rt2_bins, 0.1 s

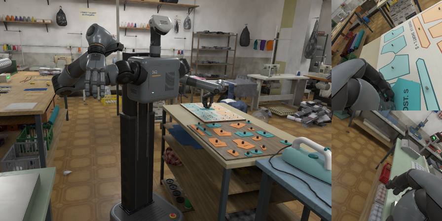R 331 -490 399, 0 0 -100, 82 -57 0, 96, tips 17 -13 122, 29 106 123, 6 107 125, -18 107 121. L -25 631 83, 1 -1 -100, 100 -3 1, 4, tips 17 -37 123, 25 -58 125, 6 -56 124, -13 -42 59. Base. Camera 1131 -904 583, -70 65 -28, 67 74 4

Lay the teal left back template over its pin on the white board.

0 128 128 128 128 128 128 0 128 128 128 128 128 128 128 128 128 128 128 128 110 132 128 128 128 138 255 128 128 128 128 128 128 128 128 128 128 128 128 128 128 128
